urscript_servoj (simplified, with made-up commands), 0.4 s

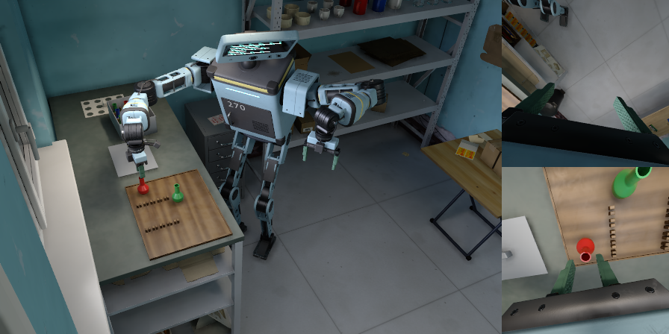R joints 112 28 -87 61 88 -92 70, 635 -239 128, 0 0 -100, 60 80 0, 40. L joints 21 111 12 112 113 -90 25, 378 456 262, 0 0 -100, 0 100 0, 110. Torso joints 439. Base. Camera 1763 779 1376, -70 -32 -64, -43 90 3
right: servoj([1.9492, 0.4893, -1.5180, 1.0671, 1.5384, -1.5994, 1.2146])
right: rq_move(163)
left: servoj([0.3600, 1.9365, 0.2054, 1.9615, 1.9689, -1.5755, 0.4366])
left: rq_move(0)
set_torso([0.439])
set_base([0.000, 0.000, 0.0000])

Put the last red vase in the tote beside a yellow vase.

right: servoj([1.9263, 0.4909, -1.5192, 1.0658, 1.5263, -1.5776, 1.2118])
set_base([0.000, 0.000, 0.0001])
